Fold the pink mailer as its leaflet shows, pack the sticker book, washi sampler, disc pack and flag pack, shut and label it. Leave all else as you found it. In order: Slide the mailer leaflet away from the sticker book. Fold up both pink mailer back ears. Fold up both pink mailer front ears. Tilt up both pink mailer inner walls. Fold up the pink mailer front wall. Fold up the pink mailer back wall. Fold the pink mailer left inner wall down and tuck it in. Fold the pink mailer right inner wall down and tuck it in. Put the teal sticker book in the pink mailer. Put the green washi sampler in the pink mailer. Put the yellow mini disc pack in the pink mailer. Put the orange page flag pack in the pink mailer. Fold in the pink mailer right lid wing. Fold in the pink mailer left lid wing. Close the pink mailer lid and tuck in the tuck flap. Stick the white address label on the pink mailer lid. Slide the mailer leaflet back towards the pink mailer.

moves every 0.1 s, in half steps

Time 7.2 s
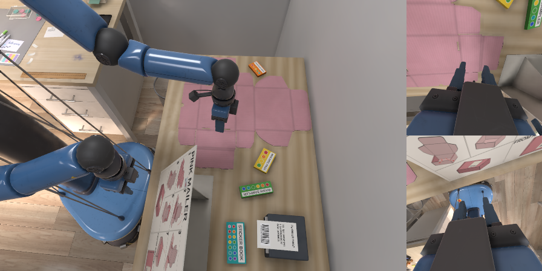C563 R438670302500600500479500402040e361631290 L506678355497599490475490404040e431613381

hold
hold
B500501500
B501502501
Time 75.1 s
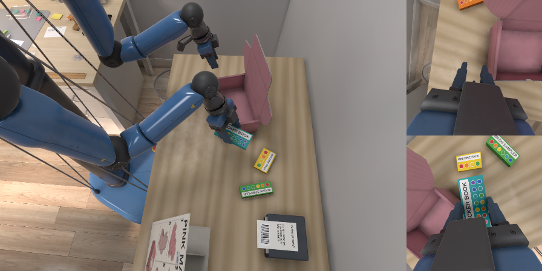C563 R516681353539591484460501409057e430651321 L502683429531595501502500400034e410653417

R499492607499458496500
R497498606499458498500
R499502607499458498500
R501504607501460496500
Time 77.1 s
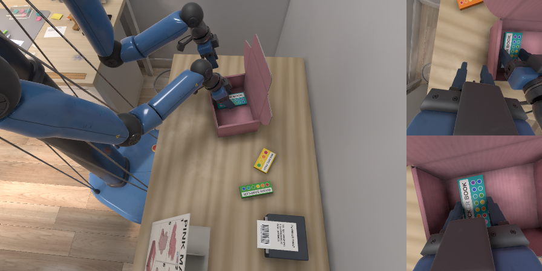C563 R518704398546588508517500401057e436646335 L502683429531595501502500400034e410653417

hold
hold
hold
hold
hold
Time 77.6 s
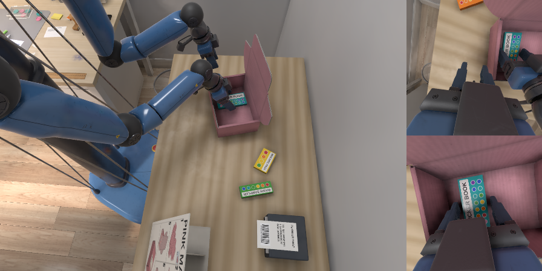C563 R518705398546588508517500401072e436646335 L502683429531595501502500400034e410653417

R500458500
R500420500
R501422496
R501442486500500502500
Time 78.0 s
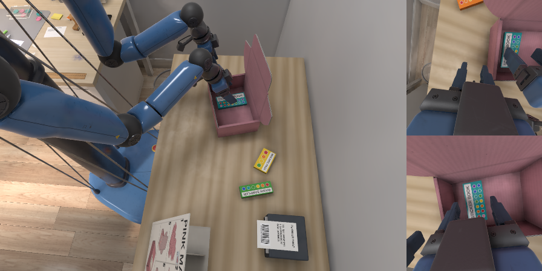C563 R518691397546588508517500401072e436646335 L502683429531595500502500400034e410653417

R509460461498500508500
R516474432495502513497 L500500500
R520480406494502517500
R524480393495500519500
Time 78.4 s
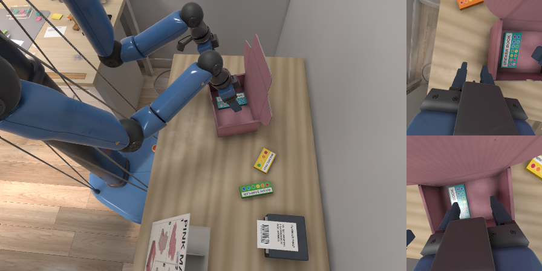C563 R521685381536593505517499401071e438647330 L502683429531595500502500400034e409653417

R523484388495500519500
R522488390496502518500
R521496394498502516500
R521504394498500516496
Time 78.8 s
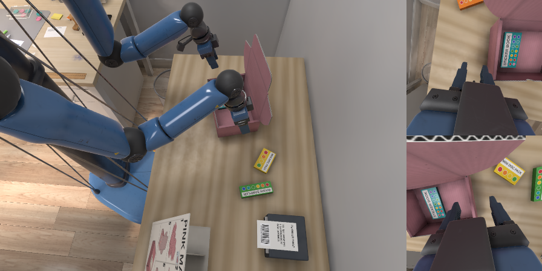C563 R526683356524597504516500401065e441647323 L502683429531595500502500400034e409653417

R523512388496500518500
R524518384496500516500
R522522382496500516500
R521524378496500516500
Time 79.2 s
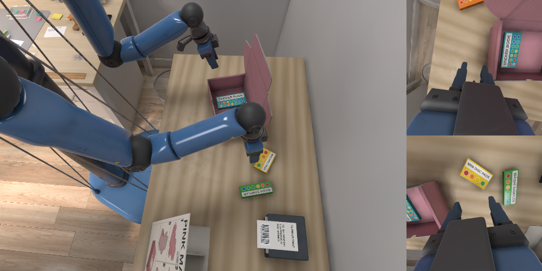C563 R532688327509600502517500401065e449645315 L502683429531595500502500400034e409653417

R520522381496500516500
R518522389497500514500
R515518413498500510500
R510512443498500508500
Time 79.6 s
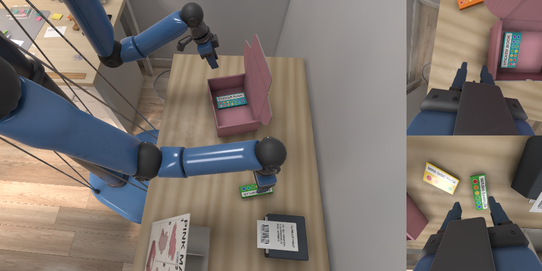C563 R535692308501600501517501401065e454643309 L502683429531595501502500400034e409653417

R505506472
hold
hold
hold
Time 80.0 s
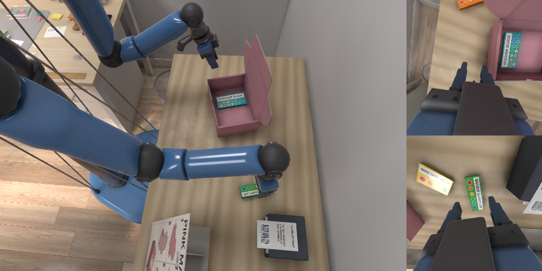C563 R535692306500600500517500401065e456642308 L502683429531595501502500400034e409653417

hold
hold
R498528500
R496554499500502500500
R496556499
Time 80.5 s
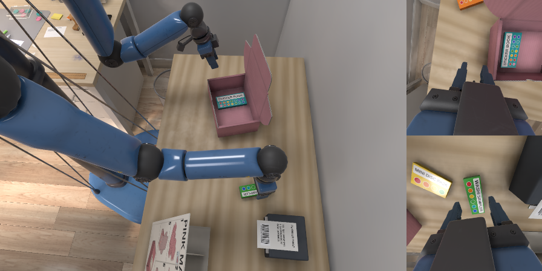C563 R535700306500600500516500401065e455643308 L502683429531595501502500400034e409653417

R500544500
R500534500
R500522500500500500470
R500512500
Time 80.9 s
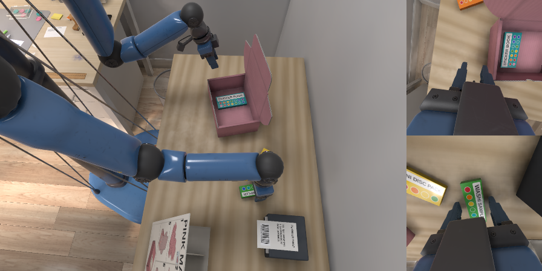C563 R535707306500600500516500401065e455642308 L502683429531595501502500400034e409653417

R500504500
hold
R500500500
hold
hold
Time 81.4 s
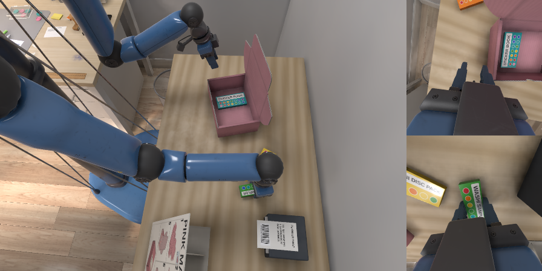C563 R535707306500600500516500401039e455642308 L502683429531595501502500400034e409653417

R500500500500500500495
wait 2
R500476500
R497454505
R492456527
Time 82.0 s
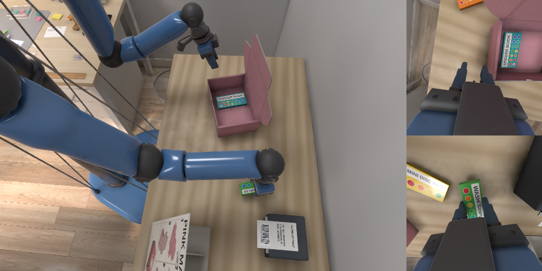C563 R534701307500600500516500401038e454643308 L502683429531595501502500400034e409653417

R485468554
R479466581500500502500
R474460601
R472456608500500502500
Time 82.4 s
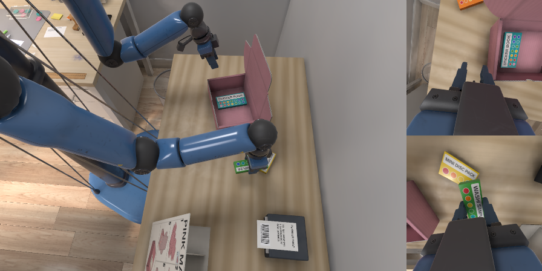C563 R529693326499600500516500401038e452644314 L502683429531595501502500400034e409653417

R472456610
R473458607
R476462601
R480468600
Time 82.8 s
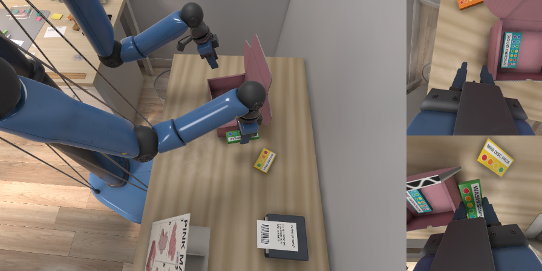C563 R524684350499600499516499401038e451643322 L502683429531595501502500400034e409653417

R482476601502498499500
R484492603
R486504602
R494508585
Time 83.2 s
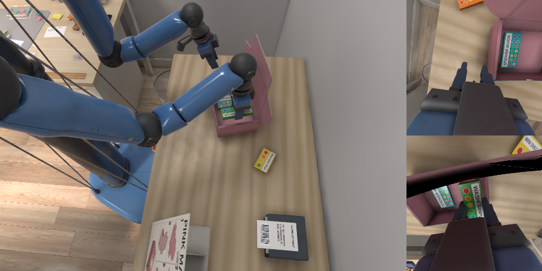C563 R520683372500600500517500401038e452641332 L502683429531595501502500400034e409653417

R501508564
R504504534
R502500509
hold
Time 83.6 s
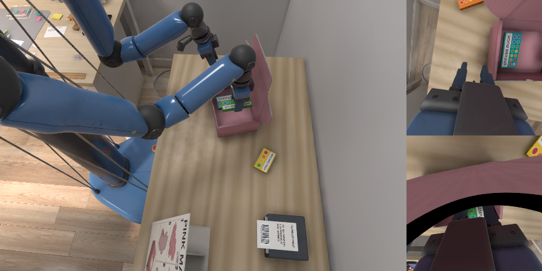C563 R521684378500600500517500401038e454638336 L502683429531595501502500400034e409653417

hold
hold
R500500500
R500522500
R498562500500502500500
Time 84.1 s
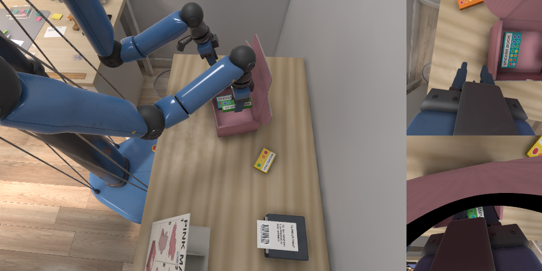C563 R521686378500600500517500401038e454638336 L502683429531595500502500400034e409653417

R498584500
R500582500
R500564500500500498500
R498542500
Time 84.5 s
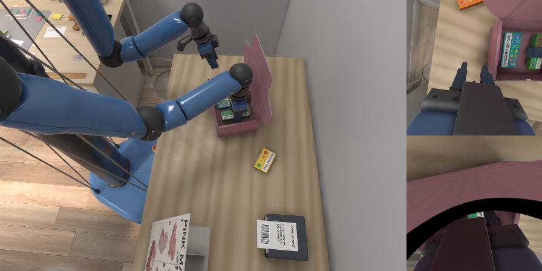C563 R521703378500600500516500401038e454639336 L502683429531595501502500400034e409653417

R498524500500500498515
R500510500
R500502500
hold
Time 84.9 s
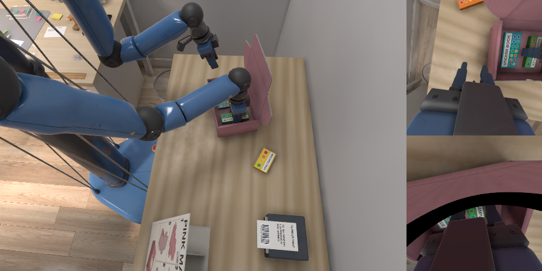C563 R521706378500600500516500401053e453639336 L502683429531595501502500400034e409653417

R500500500
hold
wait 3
R500460500
R500422500
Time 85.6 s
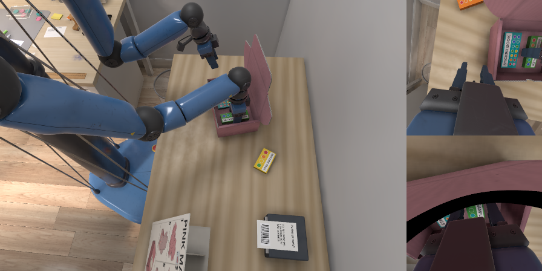C563 R521703378500600500516500401053e453639335 L502683429531595501502500400034e409653417

R500420498
R501434494500496500503
R508444477499486498500
R516452459500476492508
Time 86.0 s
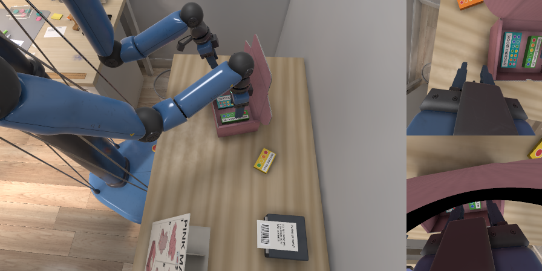C563 R522688376502600500521500402053e453640334 L502683429531595500502500400034e409653417

R524468434505468489500
R527484414507462487513
R529496406508460485500
R533506405507460487507
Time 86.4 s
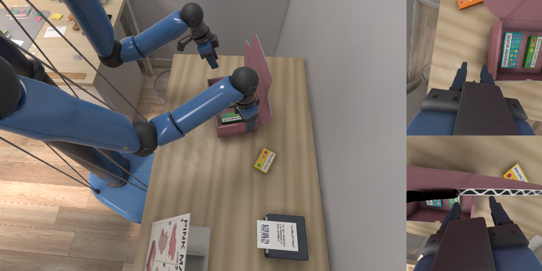C563 R527683359511599507547501412067e449644325 L502683429531595500502500400034e409653417

R541518407504460493500
R550526409499456498500
R558530419491454504500
R559530432483456510500
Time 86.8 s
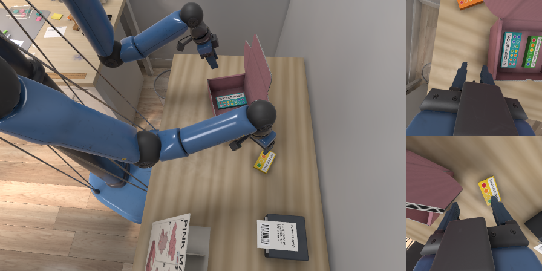C563 R538688339509599510573500432074e455642318 L502683429531595501502500400034e409653417

R545522457483464512500
R525514479485476511500
R512506493488488505500
hold
